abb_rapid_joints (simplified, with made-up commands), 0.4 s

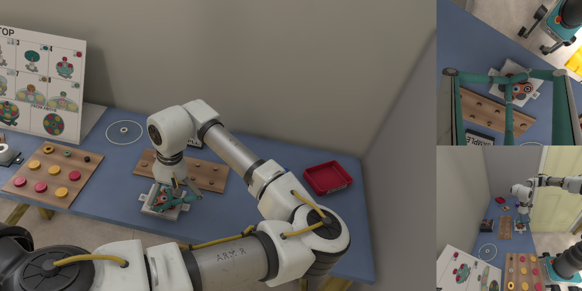R joints 80 57 -77 116 -99 93 144, 446 -191 805, 0 0 -100, -7 100 0, 0, tips 0 -6 168, 5 2 168, -5 3 168. Torso joints 261. Base. Camera -39 -403 1573, 70 15 -70, 28 -96 8
MoveAbsJ [79.9,56.5,-77.3,115.8,-99.0,93.1,143.7], v10, fine, tool0;
g_MoveTo 0.0;
Set_thumb [0.0,-5.6,167.6];
Set_index [5.2,2.3,168.4];
Set_middle [-5.5,2.8,168.3];
Set_torso [261.2];
Set_base [0.0,0.0,0.0];

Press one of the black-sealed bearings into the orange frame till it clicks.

MoveAbsJ [79.2,56.6,-79.4,115.1,-100.5,90.6,143.4], v30, fine, tool0;
g_MoveTo 2.9;
Set_thumb [0.0,8.4,158.2];
Set_index [-12.8,-7.3,156.1];
Set_middle [12.1,-6.8,156.1];
Set_base [0.0,0.1,0.0];
